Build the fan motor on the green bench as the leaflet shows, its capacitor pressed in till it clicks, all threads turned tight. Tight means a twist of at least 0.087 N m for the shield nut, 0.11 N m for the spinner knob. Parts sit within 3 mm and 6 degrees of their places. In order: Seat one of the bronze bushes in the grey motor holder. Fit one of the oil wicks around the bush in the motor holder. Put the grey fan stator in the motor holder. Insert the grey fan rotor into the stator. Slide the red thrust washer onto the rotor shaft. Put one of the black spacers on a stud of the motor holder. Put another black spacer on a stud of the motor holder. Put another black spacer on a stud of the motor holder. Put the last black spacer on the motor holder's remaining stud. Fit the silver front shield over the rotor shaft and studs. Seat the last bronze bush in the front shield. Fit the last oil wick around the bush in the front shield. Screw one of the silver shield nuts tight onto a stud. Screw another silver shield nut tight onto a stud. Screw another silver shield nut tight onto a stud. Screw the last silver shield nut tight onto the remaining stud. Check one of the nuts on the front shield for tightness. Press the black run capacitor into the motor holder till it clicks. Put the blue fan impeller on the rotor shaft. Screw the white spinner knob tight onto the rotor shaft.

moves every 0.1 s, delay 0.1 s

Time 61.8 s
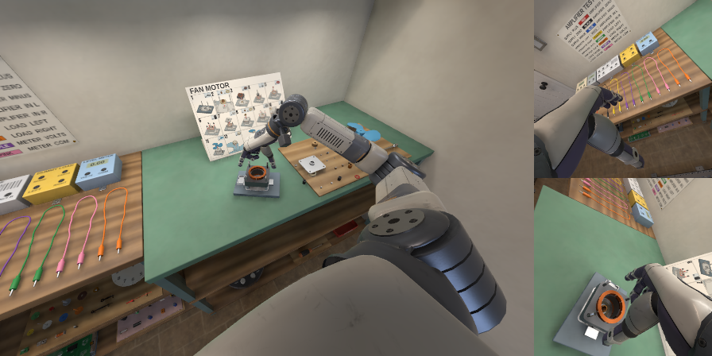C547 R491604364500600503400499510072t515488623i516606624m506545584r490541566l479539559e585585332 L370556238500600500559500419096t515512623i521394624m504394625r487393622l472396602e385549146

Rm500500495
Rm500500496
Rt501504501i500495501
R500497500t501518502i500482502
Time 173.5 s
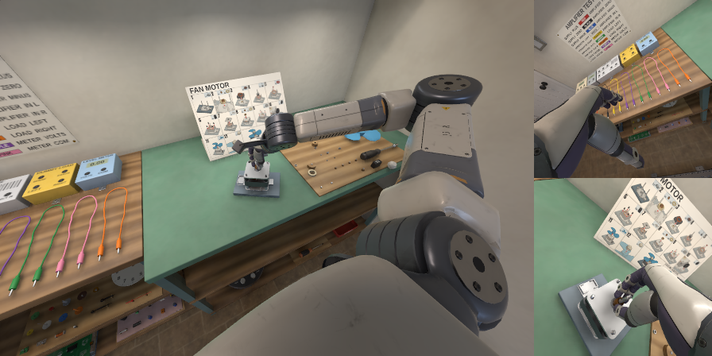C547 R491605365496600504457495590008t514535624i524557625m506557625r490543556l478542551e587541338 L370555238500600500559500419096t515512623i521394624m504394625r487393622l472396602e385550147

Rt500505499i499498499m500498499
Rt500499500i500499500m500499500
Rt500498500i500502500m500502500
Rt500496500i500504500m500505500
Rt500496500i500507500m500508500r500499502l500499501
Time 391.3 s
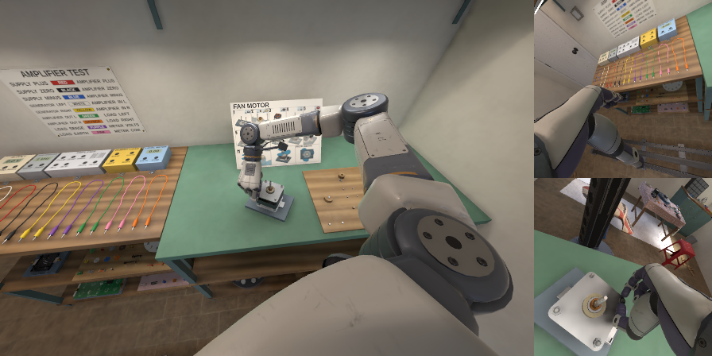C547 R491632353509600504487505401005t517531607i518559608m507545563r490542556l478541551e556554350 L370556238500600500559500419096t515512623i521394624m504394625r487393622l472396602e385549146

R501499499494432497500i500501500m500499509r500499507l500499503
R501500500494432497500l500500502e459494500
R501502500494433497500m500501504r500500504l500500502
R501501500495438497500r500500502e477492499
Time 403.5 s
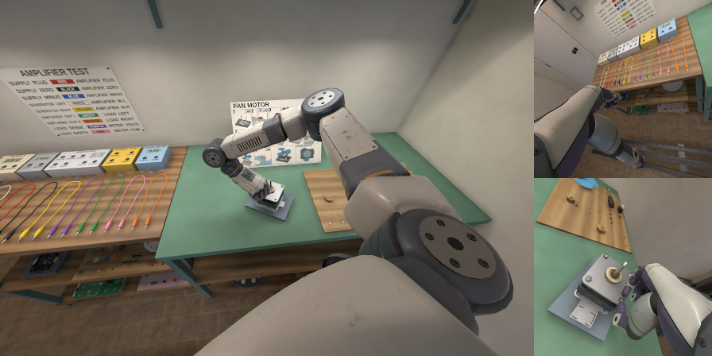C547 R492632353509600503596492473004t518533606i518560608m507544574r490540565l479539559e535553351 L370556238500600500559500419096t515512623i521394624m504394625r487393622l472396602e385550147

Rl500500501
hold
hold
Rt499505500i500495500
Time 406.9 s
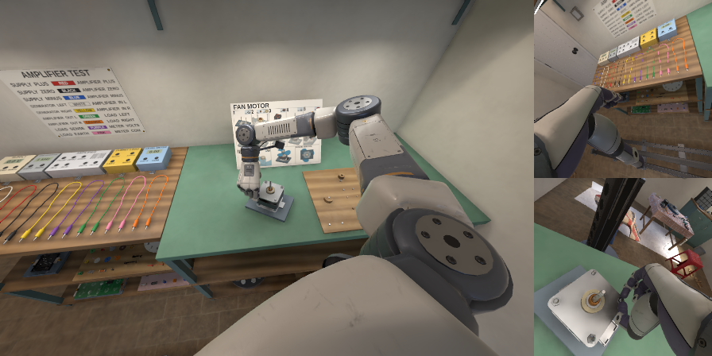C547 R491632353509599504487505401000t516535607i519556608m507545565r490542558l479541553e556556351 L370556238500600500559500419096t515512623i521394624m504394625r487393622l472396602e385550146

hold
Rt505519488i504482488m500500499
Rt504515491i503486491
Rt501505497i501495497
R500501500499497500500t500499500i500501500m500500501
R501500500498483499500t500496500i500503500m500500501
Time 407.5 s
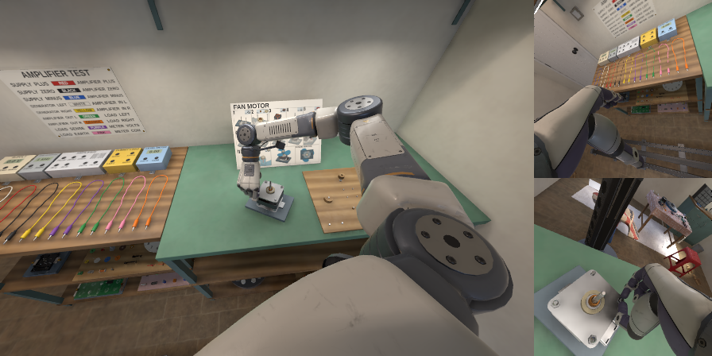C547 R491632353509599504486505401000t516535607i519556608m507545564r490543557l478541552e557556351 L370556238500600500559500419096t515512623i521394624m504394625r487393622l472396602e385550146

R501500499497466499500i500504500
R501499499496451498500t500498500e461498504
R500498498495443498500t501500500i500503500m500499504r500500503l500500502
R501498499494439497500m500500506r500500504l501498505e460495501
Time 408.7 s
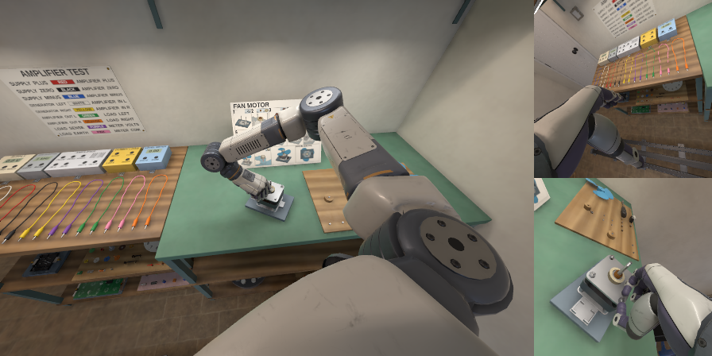C547 R492632353510599503597491480004t518533607i519561608m506544574r490540566l478539559e534552351 L370555238500600500559500419096t515512623i521394624m504394625r487393622l472396602e385549147

Rt500505500i500495500
hold
Ri500495500
Rt500498499i501495499
Rt500501498i500496498
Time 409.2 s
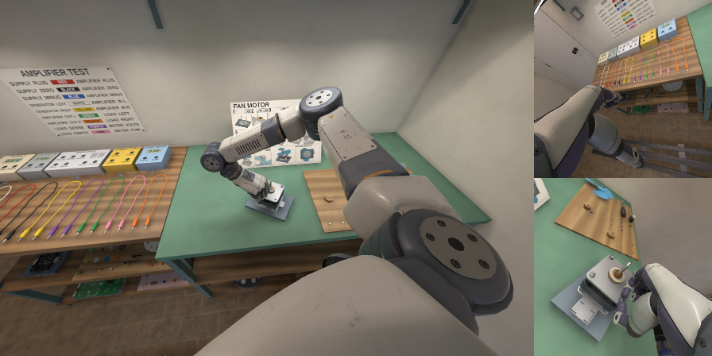C547 R492632353510599503597491479000t518536607i519557608m506544574r490540566l478539559e534552351 L370555238500600500559500419096t515512623i521394624m504394625r487393622l472396602e385549147

Rt500502497m500500499r500500499l501500499
Rt500504498i500496498m500500498r500500498
Ri501496498m500500497l500500498
Rt501505498r500500498
Ri501494497m500500498l500500498
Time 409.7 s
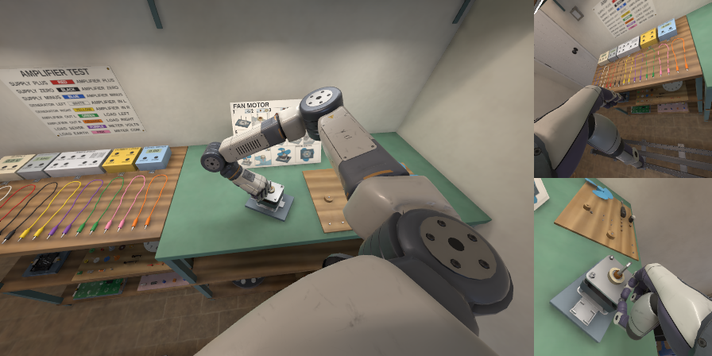C547 R492632353510599503597491479000t517535606i519556608m506544572r490540564l479539558e534552351 L370555238500600500559500419096t515512623i521394624m504394625r487393622l472396602e385549147

Rt501506498m500500498r500501498
Rt501507497i501493496
hold
Rt501508496i502492495m500500499r500500499l500501499
hold
Rt501509496i502490495m500500499r500500499
R500500501500501500500
R500501501500504500500t501510495i501489494m500500499r500501499l500500499
R500501501501507501500
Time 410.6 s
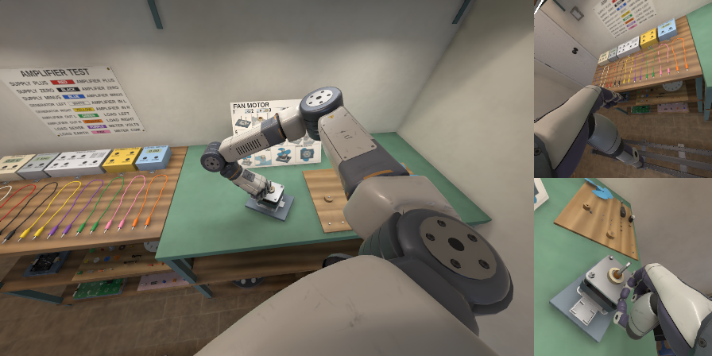C547 R492631353510599503597491479000t518535606i519555609m507544569r490541561l478540555e534552352 L370555238500600500559500419096t515512623i521394624m504394625r487393622l472396602e385549147

R499501500501508501500t501512494i502488492m500500498r499500498
R499501500501508500500
R499501500500508500500t502513493i502487491r500500499l501500499
R500501501501508500500
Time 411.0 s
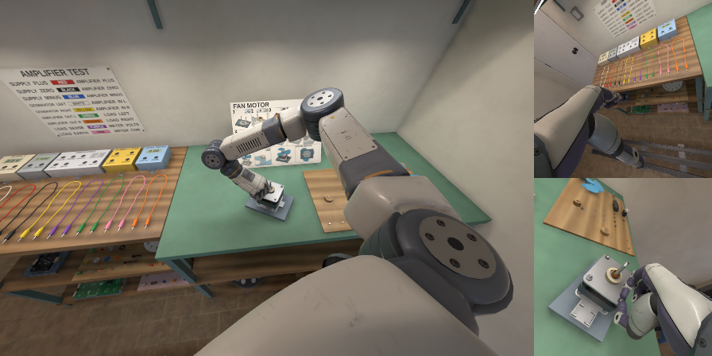C547 R492631353510599504595492469000t517535607i520556609m507544567r490541559l478540554e534553352 L370555238500600500559500419096t515512623i521394624m504394625r487393622l472396602e385549147

R500501501501508500500t502514492i501486490m500500499r500501499
R500501501501508500500
R500501501500508500500t502515491i501485489l500501499
R499501501500508501500
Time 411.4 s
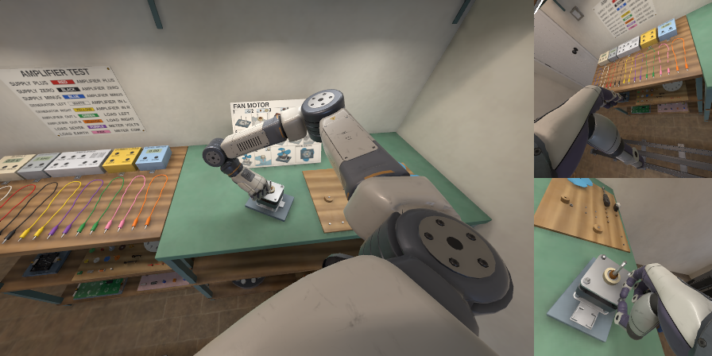C547 R492631353510599504591492459000t516535607i520556609m507544566r490542559l479540553e535553352 L370555238500600500559500419096t515512623i521394624m504394625r487393622l472396602e385549147

R499501500501508500500t504516490i502483488m500501499r500500499
R499501500501506500500
Rt505518490i503482487m500501499r500500499l500500499
hold
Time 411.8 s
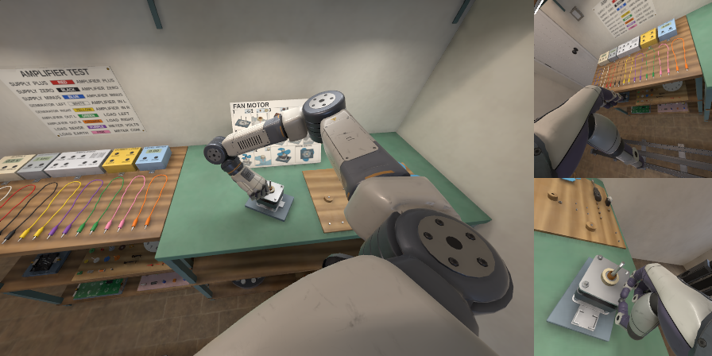C547 R492631353510599504587493451000t515535606i519556609m507545565r490542558l478541553e536554352 L370555238500600500559500419096t515512623i521394624m504394625r487393622l472396602e385549147

Rt506519489i504481486m500500499r500501499
hold
Rt505515492i503485490
Rt501505497i501494497
R500501500500499500500t500499500i501501500m500500501r500499500
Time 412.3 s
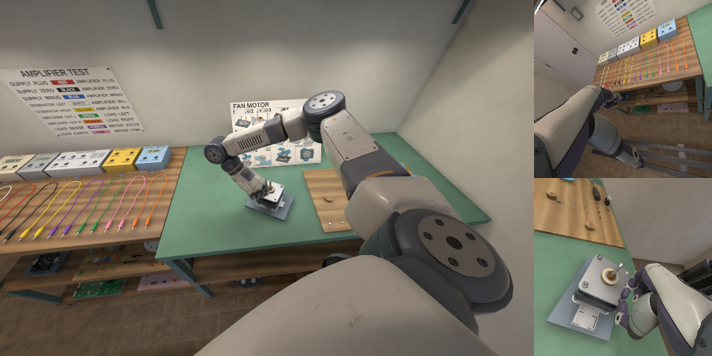C547 R492631353510599504587493451000t516535607i518556609m507545564r490543557l478541552e536554352 L370555238500600500559500419096t515512623i521394624m504394625r487393622l472396602e385549147

R500500500499493500500t499496500i500503500e497496500
R500499500498486500500t499496501i500504500
R500499500498479499500t500497500i500505500r500500501l500500501
R500501500498477499500t501500500i500503500m500499504r500500503l500499504
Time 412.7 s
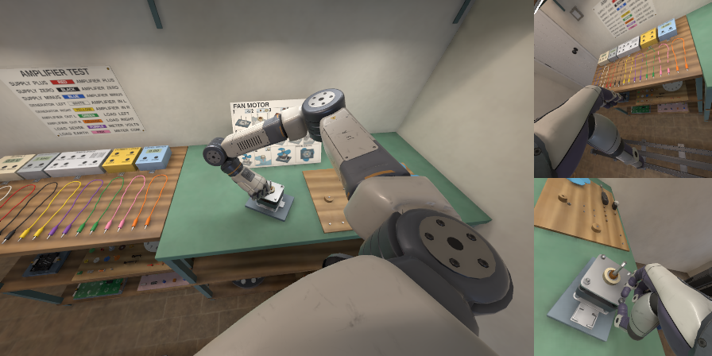C547 R492631353509600503592493461005t515532607i519559609m507545565r490542557l478541552e535553351 L370555238500600500559500419096t515512623i521394624m504394625r487393622l472396602e385549147

R500501500498483499500t502501499m500499507r500499504l500499503
Rm500499507r500499502
Rt501501500m500500505r500498504l501498503
Rm500500503
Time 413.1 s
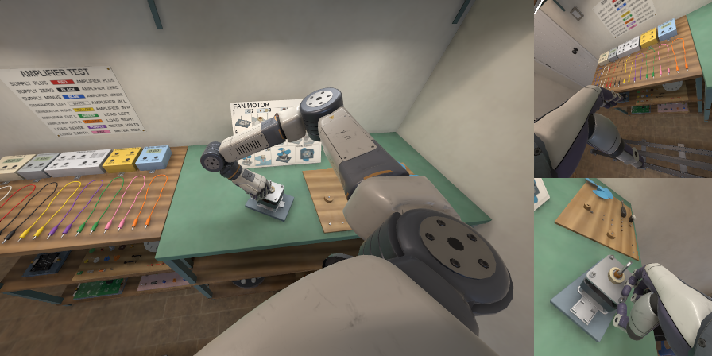C547 R492632353510599503597491479005t517533606i519561608m507544572r490541561l478540555e534552351 L370555238500600500559500419096t515512623i521394624m504394625r487393622l472396602e385549147

Ri499499499l501499503
Rt501504500i500494499r500500503l500500503
R501501500
hold
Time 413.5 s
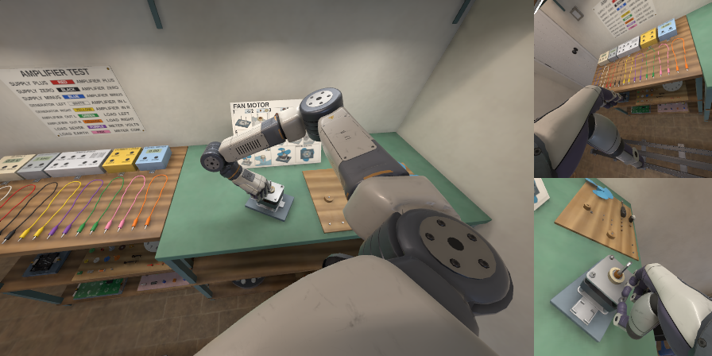C547 R492631353510599503597491479001t517535607i518558608m507544574r490540565l479538559e534552351 L370555238500600500559500419096t515512623i521394624m504394625r487393622l472396602e385549147

Rt500498500i501495500
Rt500505497i501494497m500500499r500501499l501501499
Rt502512492i503488492m500500497r500500497l501500497
Rt503519488i504484487
Rm500500497r500500497l501500497
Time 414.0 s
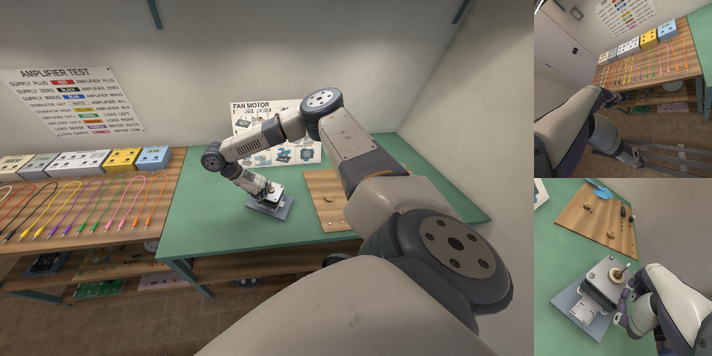C547 R492632353510599503597491479000t517535606i519555608m507544573r490540565l479539559e534552352 L370555238500600500559500419096t515512623i521394624m504394625r487393622l472396602e385549147

Rt503520488i504482487m500500497r500500497l501500497
Rm500500497r500500497
Rm500500497r500500497l500500498
Rm500500497r500500497l500500498
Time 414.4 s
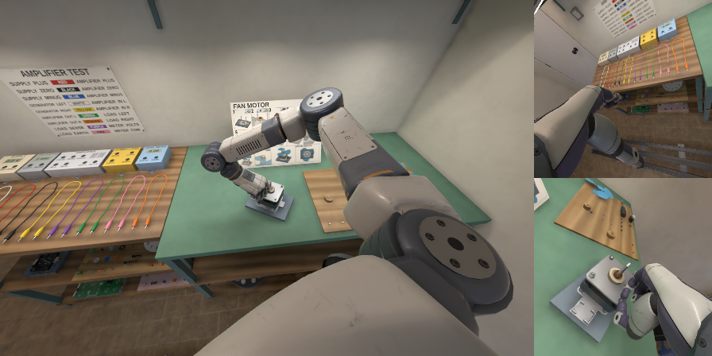C547 R492632353510599503597491479000t518535606i519556608m507544569r490540561l480539555e534552352 L370556238500600500559500419096t515512623i521394624m504394625r487393622l472396602e385549147

hold
Rm500500497r500501498l500501498
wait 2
Rm500501498r499501499l500501499
hold
R500501500500501500500
R500501500501504500500r500501499l500501499
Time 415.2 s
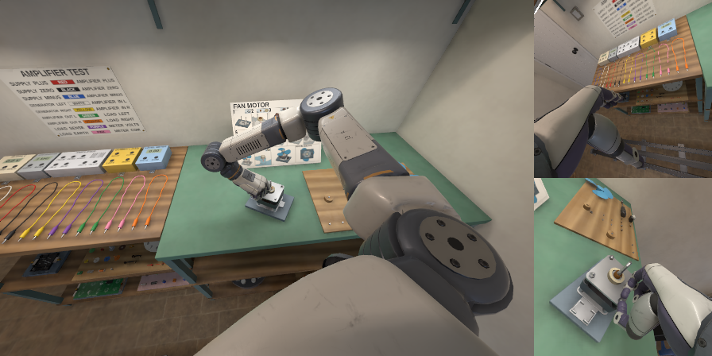C547 R492632353510599503597491479000t518535606i519556608m507545563r490541557l479541551e534552352 L370556238500600500559500419096t515512623i521394624m504394625r487393622l472396602e385550147

R500501500501506500500
R500501500501507500500
R500501500500507500500
R499501500500507501500
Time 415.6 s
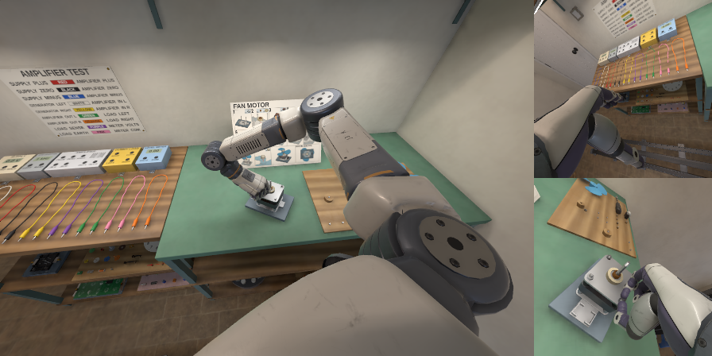C547 R492632353510599504596491472000t517535606i519556608m507545563r490542556l478542551e534553352 L370556238500600500559500419096t515512623i521394624m504394625r487393622l472396602e385549147

R499501500500507501500
R500501500501507501500e500497501
R500501500501507500500
R499501500501507500500
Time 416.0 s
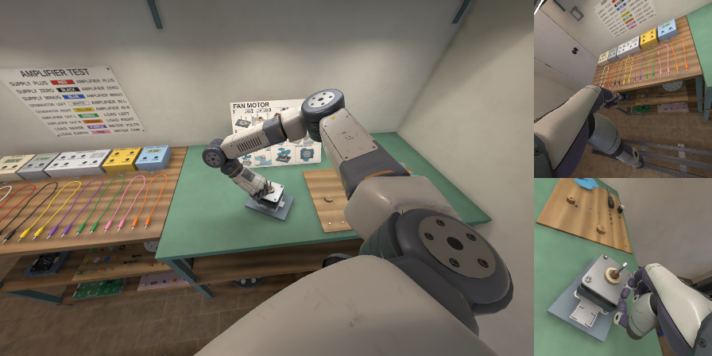C547 R492631353509600503593493464000t517535606i519556608m507545563r490542556l478542551e535553352 L370555238500600500559500419096t515512623i521394624m504394625r487393622l472396602e385549147

R499501500500507500500
R500501500500507500500
R500501500501507500500
R500501500501507500500
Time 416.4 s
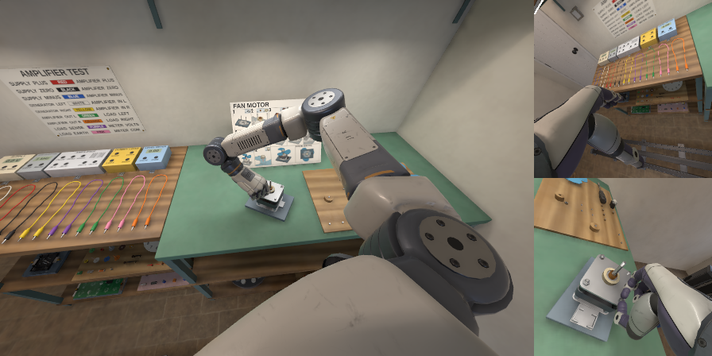C547 R492631353510599503589493456000t517535606i519556608m507545563r490542556l478542551e535553352 L370555238500600500559500419096t515512623i521394624m504394625r487393622l472396602e385549147

R500501500501506500500
hold
hold
hold
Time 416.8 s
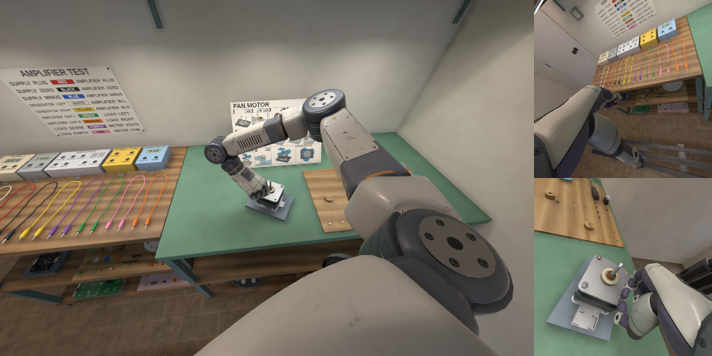C547 R492631353510599504586493450000t517535606i519556608m507545563r490542556l478542551e536553352 L370555238500600500559500419096t515512623i521394624m504394625r487393622l472396602e385549147

R500501500500503501500
R500501500500506501500
R499501500500508501500
R499501500501508500500
R499501500501507500500
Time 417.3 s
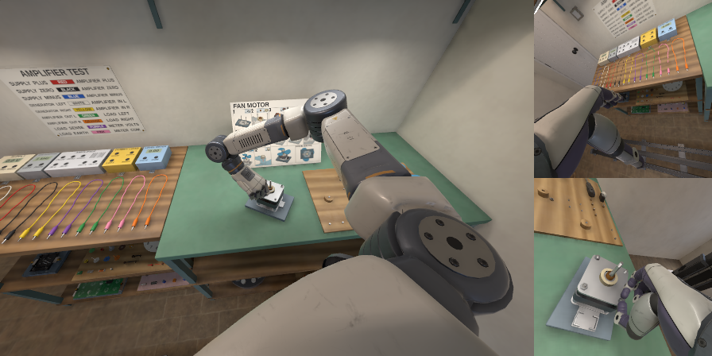C547 R492631353509599503583494445000t517535606i519556608m507545563r490542556l478542551e536554352 L370555238500600500559500419096t515512623i521394624m504394625r487393622l472396602e385549147

R499501500501507500500
R499501500500507500500
R499501500501508500500
R499501500501508500500
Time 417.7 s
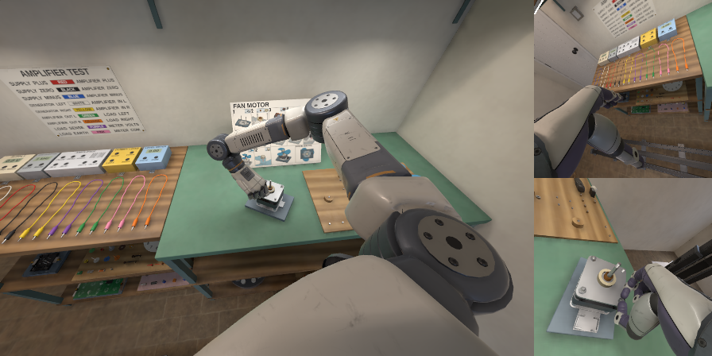C547 R492631353510599504578495438000t517535606i519556608m507545563r490542556l478542551e537554352 L370555238500600500559500419096t515512623i521394624m504394625r487393622l472396602e385549147

R499501500501507501500
R499501500500505501500
hold
hold
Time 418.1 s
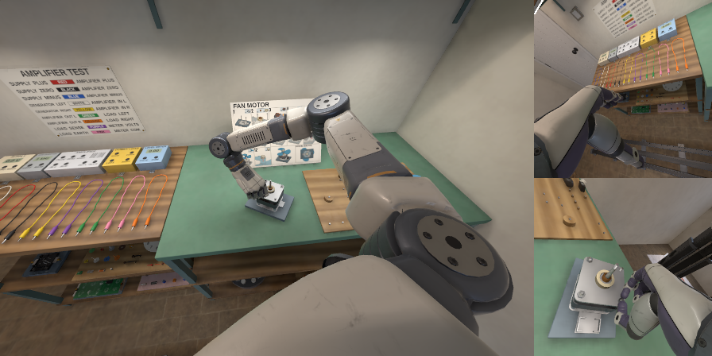C547 R492631353509599504573496431000t517535607i519556608m507545563r490542556l478542551e538555352 L370555238500600500559500419096t515512623i521394624m504394625r487393622l472396602e385549147

R499501500500503500500
R499501500501505500500
R499501500501507500500
R499501500501508500500
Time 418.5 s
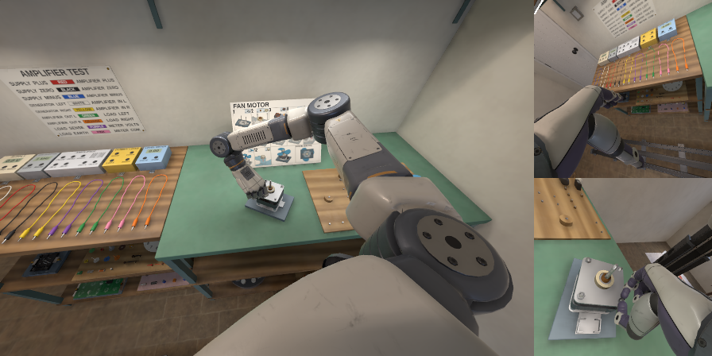C547 R492631353510599503570496429000t517535607i519556608m507545563r490542556l478542551e539555352 L370555238500600500559500419096t515512623i521394624m504394625r487393622l472396602e385549147

R499501500501508500500
R499501500501508500500
R499501500500507501500
R499501500500507501500e503497500
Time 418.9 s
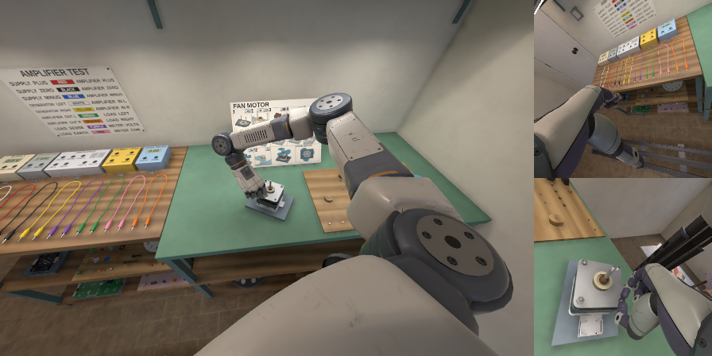C547 R492631353510599504563497422000t516535607i519556608m507545563r490542556l478542551e540555352 L370555238500600500559500419096t515512623i521394624m504394625r487393622l472396602e385549147

hold
R499501500501503500500
Rt506520488i504481486r500501500
hold
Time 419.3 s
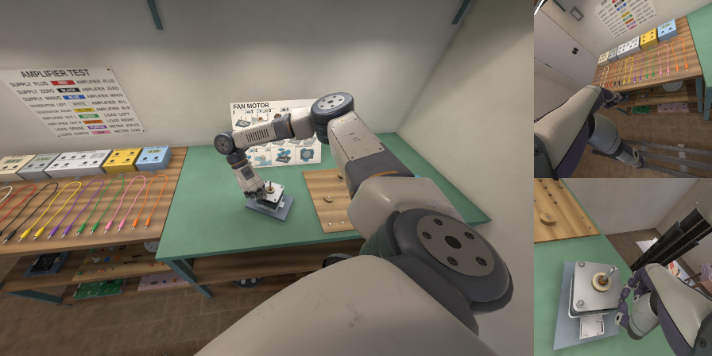C547 R492632353510599504558497419000t516535607i519556608m507545563r490542556l478542551e541555352 L370556238500600500559500419096t515512623i521394624m504394625r487393622l472396602e385550147

hold
Rt503511495i502490494
Rt499500500i501500500r500499500
Rt499498500i500502500
R500501501t499495501i499505500
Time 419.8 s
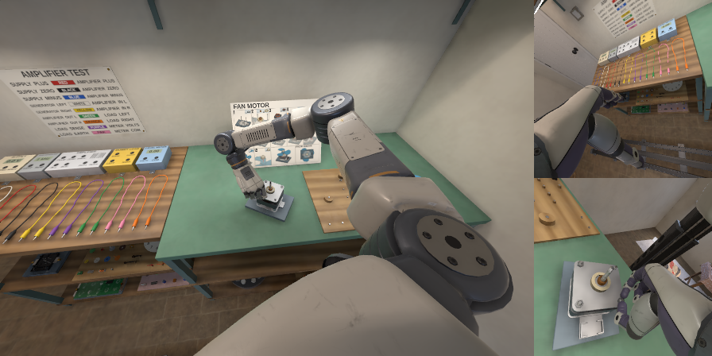C547 R491632353510599504558498418000t517535607i520556608m507545563r490543556l478542551e541555352 L370556238500600500559500419096t515512623i521394624m504394625r487393622l472396602e385549147

Rt499494500i499505500
Rt500497500i499505500m500500502r500500501l500499501
Rm500499504r500499502l500500502
Rt501501500m500500506r500499506l500499503
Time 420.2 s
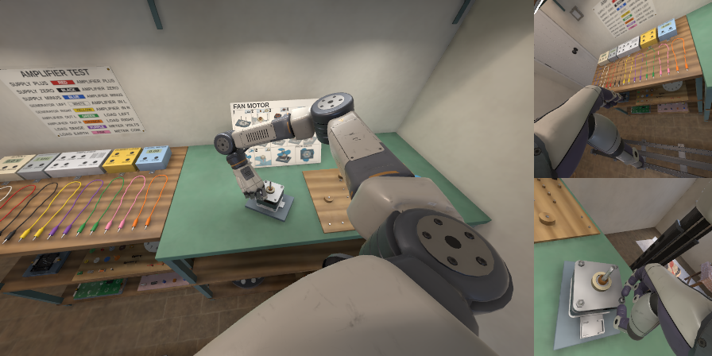C547 R491632353510599504557498418008t516530607i519561608m507545563r490542556l478541551e541555352 L370556238500600500559500419096t515512623i521394624m504394625r487393622l472396602e385549147

Rm500500506l501498506
Rm499500506
R500498500t501501499m499499505r500500502l500500503
R500495500r500500502l500500502
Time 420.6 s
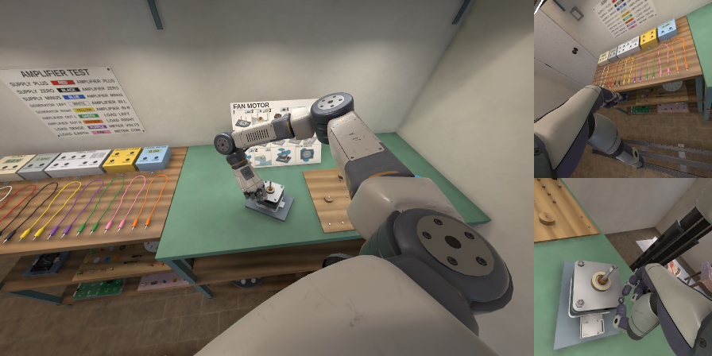C547 R491632353510599504557498418007t517531607i518562608m507544570r490541562l479539556e541555352 L370556238500600500559500419096t515512623i521394624m504394625r487393622l472396602e385549147

R500489500m500500502l500500502
R500483500r500500502
R500482500r500500502
R500487500
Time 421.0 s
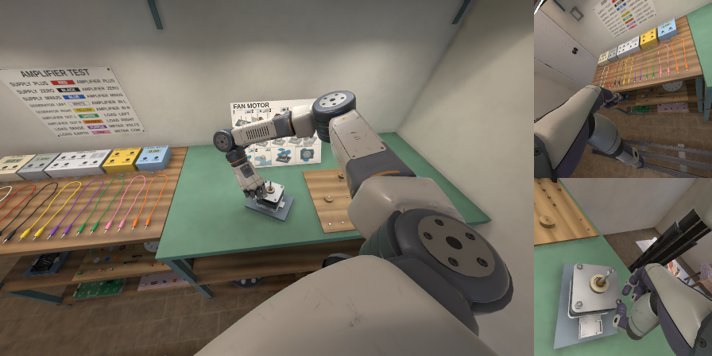C547 R491629353510599504557498418006t517532606i518563608m506544574r490541564l478539559e542553352 L370556238500600500559500419096t515512623i521394624m504394625r487393622l472396602e385549147

R500493500
R500497500
hold
hold
